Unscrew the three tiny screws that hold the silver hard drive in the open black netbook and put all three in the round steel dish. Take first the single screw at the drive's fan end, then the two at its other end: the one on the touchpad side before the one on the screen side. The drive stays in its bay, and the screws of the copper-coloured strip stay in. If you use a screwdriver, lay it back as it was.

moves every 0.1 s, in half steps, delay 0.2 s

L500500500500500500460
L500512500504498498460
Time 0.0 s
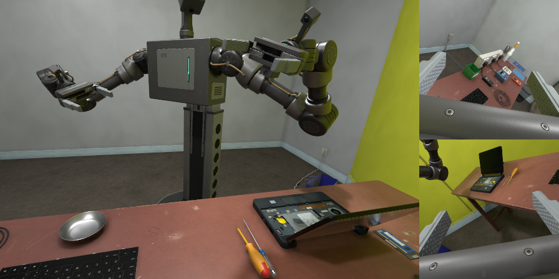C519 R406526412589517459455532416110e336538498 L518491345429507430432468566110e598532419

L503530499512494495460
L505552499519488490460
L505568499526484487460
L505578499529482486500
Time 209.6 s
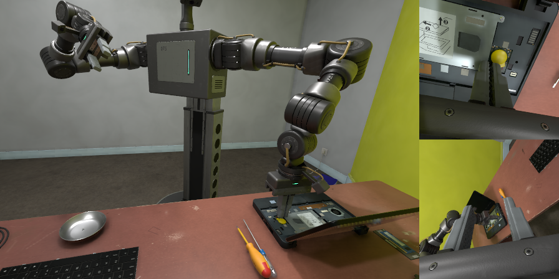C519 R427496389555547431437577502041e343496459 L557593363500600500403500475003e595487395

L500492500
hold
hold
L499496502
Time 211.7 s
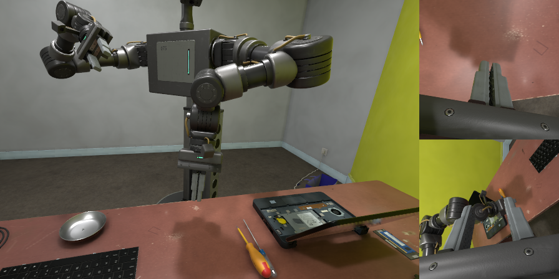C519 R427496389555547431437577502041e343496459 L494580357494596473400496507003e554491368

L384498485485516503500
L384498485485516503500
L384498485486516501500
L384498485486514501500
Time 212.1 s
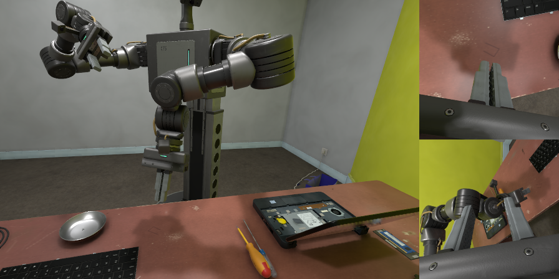C519 R427496389555547431437577502041e343496459 L470580354490593465402496517003e532493364

L384498485486514501500e401502508
L386500486486516501500
L390504483487516502500
L414524481487512502500
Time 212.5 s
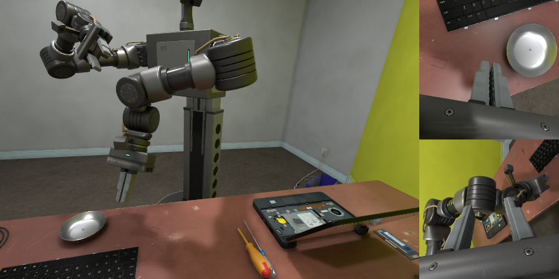C519 R427496389555547431437577502041e343496459 L447580351485589457404498528003e511494365

L443546479489510503500
L471554481492508502500
L488548484
L499528490
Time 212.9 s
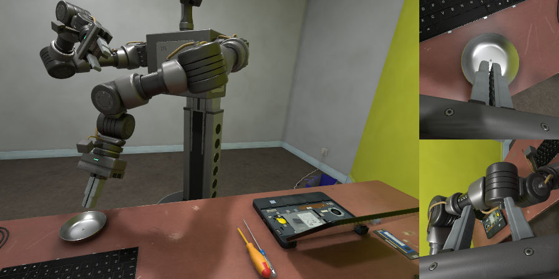C519 R427496389555546431437577502041e343496459 L428584347481585451407500536003e497498369

hold
hold
L502500501
hold
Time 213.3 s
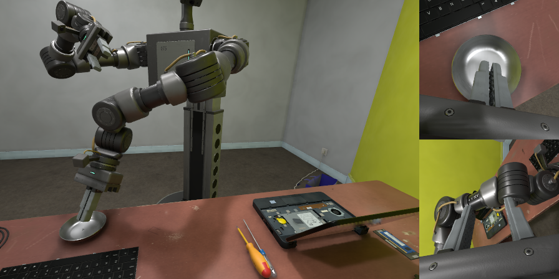C519 R427496389555547431437577502041e343496459 L427591345479584450408500538003e496502370

L500504500
L500508500
L500510500
L500510500
L499512502
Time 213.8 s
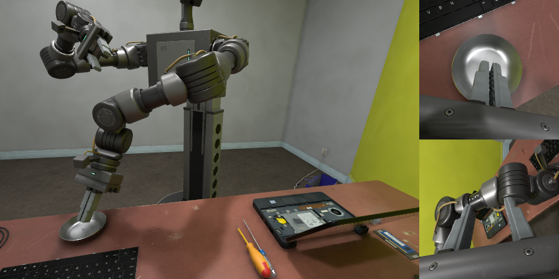C519 R427496389555546431437577502041e343496459 L427591345479584450408500538003e496503370

L501512503
L502512501
L500510500
L500508500
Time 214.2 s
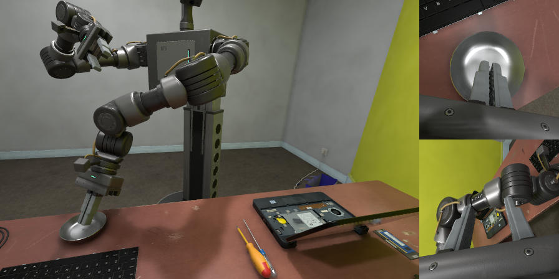C519 R427496389555546431437577502041e343496459 L427594345479584450408500538003e496504371

L500506500
L500506500
hold
L500504500
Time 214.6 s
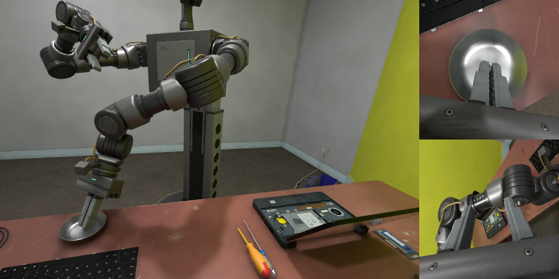C519 R427496389555546431437577502041e343496459 L427595345479584450408500538003e496505371

L502506501
L500500500
hold
hold
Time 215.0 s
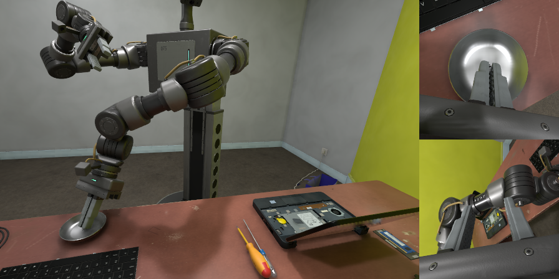C519 R427495389555546431437577502041e343496459 L427596345479584450408500538003e496506371

hold
hold
hold
L502500501500500500510
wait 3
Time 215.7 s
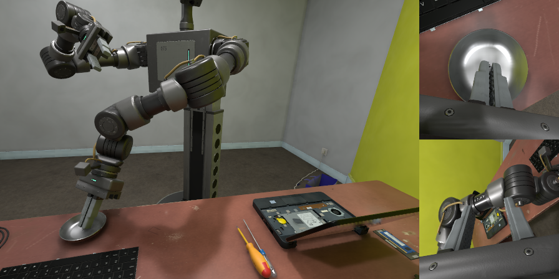C519 R427496389555546431437577502041e343496459 L427596345479584450408500538003e496506371

hold
hold
hold
L503474506
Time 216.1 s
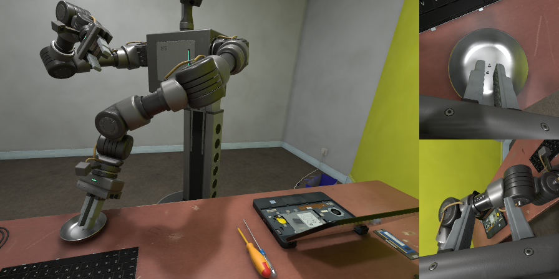C519 R427496389555546431437577502041e343496459 L427596345479584450408500538013e496506371

L508448514
L522422517504496500500
L545416519508492498500
L566416514512488500500
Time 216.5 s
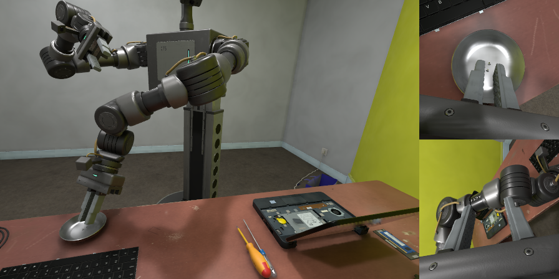C519 R427496389555546431437577502041e343496459 L428591347479584450408500538013e497503370

L581428512513484498500e555434476
L598458505514484499500e568440481
L609484502515484497500e582458485
L615502504515484497500
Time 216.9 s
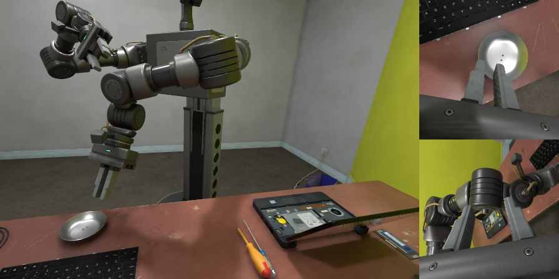C519 R427496389555546431437577502041e343496459 L439575350482587455405497532013e506493365

L615506504513486498500
L615508504513486498500
L616508502514486499500
L615508504514486499500
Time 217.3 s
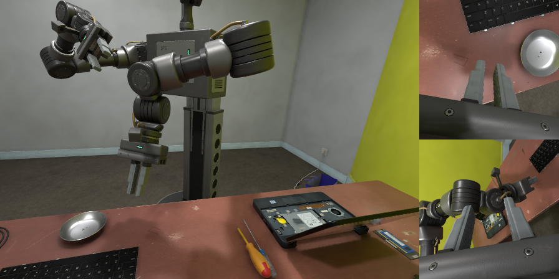C519 R427496389555546431437577502041e343496459 L462574350488592462402496521013e525487363

L615508504514486499500
L614508503513486498500
L614506503513486498500
L613506504513486498500
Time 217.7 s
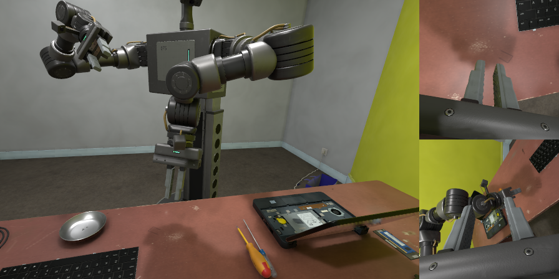C519 R427496389555546431437577502041e343496459 L485575351492595469401495511013e547487366

L613506504514486499500e594488542
L614506503514486499500
L614506503513486498500
L614508503513486498500
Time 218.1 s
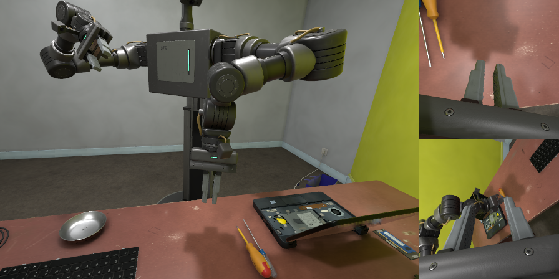C519 R427496389555546431437577502041e343496459 L508577351495597478400495501013e567486373

L614506503513486498500
L615506504513486501500
L613506504512486500500
L615508504513484498500
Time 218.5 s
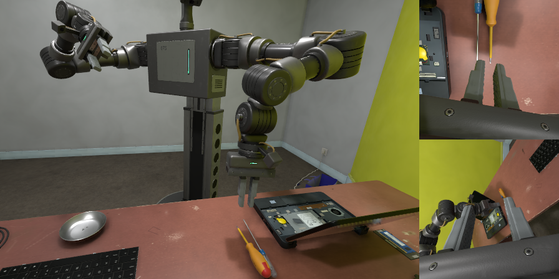C519 R427496389555546431437577502041e343496459 L531578351498599486400497491013e583485383

L607512501513486498500
L585530496512488500500
L556548491508490498500
L528556488505494499500
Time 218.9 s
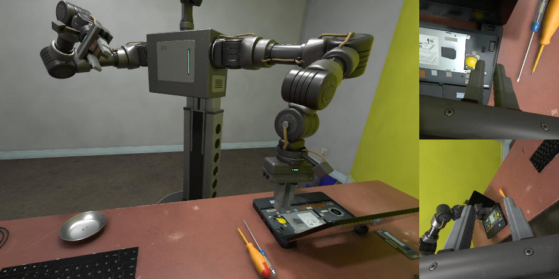C519 R427495389555546431437577502041e343496459 L553580352499600495402498481013e593484393

L510548487503496499500
L502528492
hold
hold
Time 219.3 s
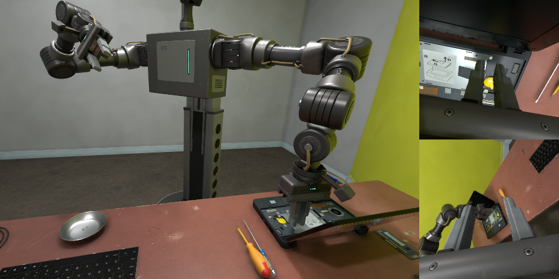C519 R427496389555547431437577502041e343496459 L561590350500600500403500476013e592487391

hold
hold
L500502500
L499506502
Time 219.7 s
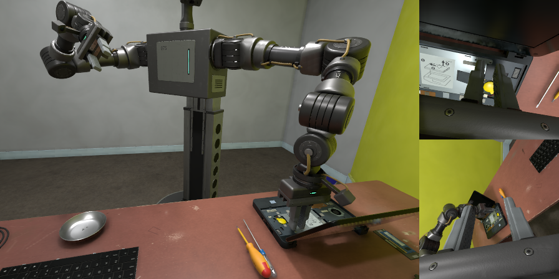C519 R427495389555546431437577502041e343496459 L561591349500600500403500475013e591488391

L499510502
L499512502
L500510500
L500506500
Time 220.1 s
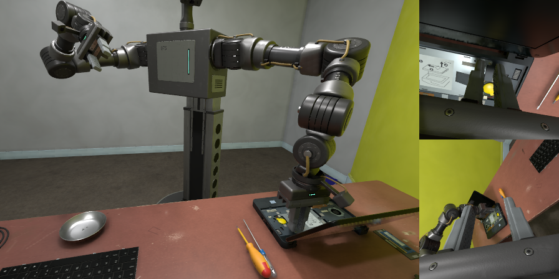C519 R427495389555546431437577502041e343496459 L561592349500600500403500475013e591488391

L500504500
L500506500
L500506500
L500506500
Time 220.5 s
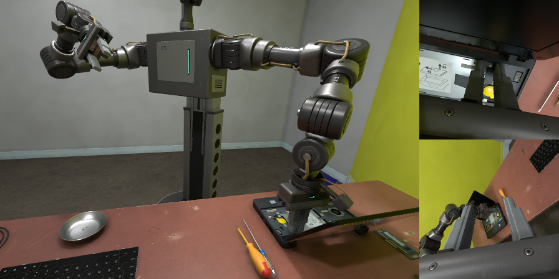C519 R427496389555546431437577502041e343496459 L561594349500600500403500475013e590489390

L500500500
hold
hold
hold
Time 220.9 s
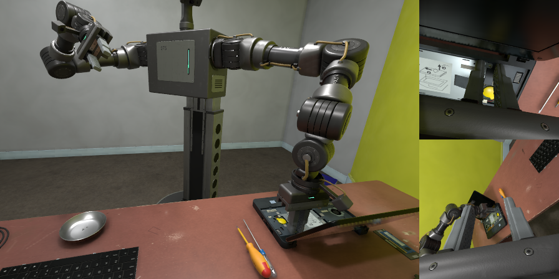C519 R427496389555546431437577502041e343496459 L561594349500600500403500475013e590489390

hold
hold
L499500502500500500487
hold
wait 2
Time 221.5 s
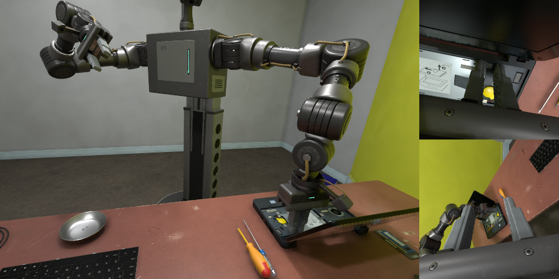C519 R427496389555546431437577502041e343496459 L561594349500600500403500475011e590489390

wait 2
L500498500
L500496500
L500494500
L500490500
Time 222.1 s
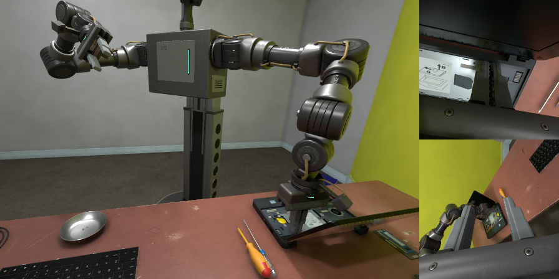C519 R427496389555546431437577502041e343496459 L561594350500600500403500475003e590489390

L500490500
L500490500
L500490500
hold
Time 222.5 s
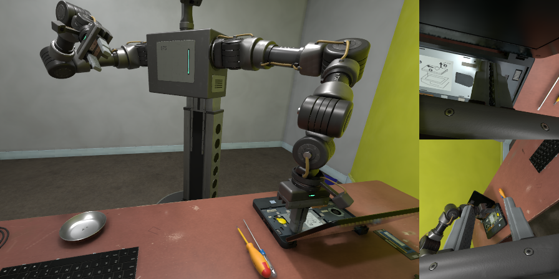C519 R427496389555546431437577502041e343496459 L561592350500600500403500475003e591488391

hold
hold
L497474505500502500500
L490448510497504501500
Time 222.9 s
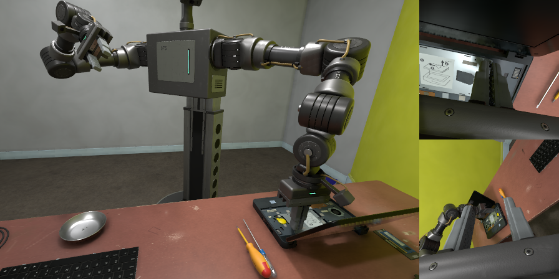C519 R427496389555546431437577502041e343496459 L561591349500600500403500475003e591488391

L462440510493508501500
L430452510488512500500
L403472505488514500500
L389490501488514500500
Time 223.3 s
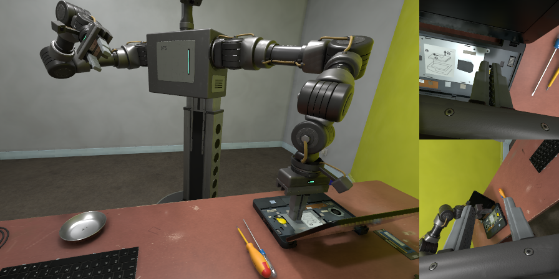C519 R427495389555547431437577502041e343496459 L558583351499600497402499478003e594485393

L384500498488514500500
L383502500486516501500
L383500500486516501500e431510447
L383498500486514501500e425506446
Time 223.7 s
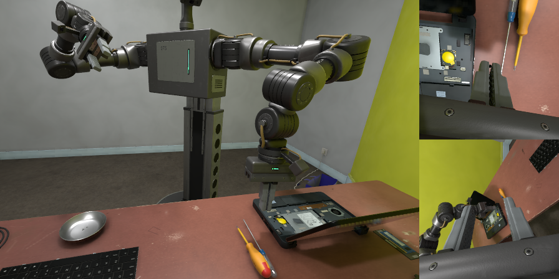C519 R427496389555547431437577502041e343496459 L537580352499599489401497488003e586486386

L381498499486514501500
L384500498486516501500
L382498497487516502500
L383498500487516502500
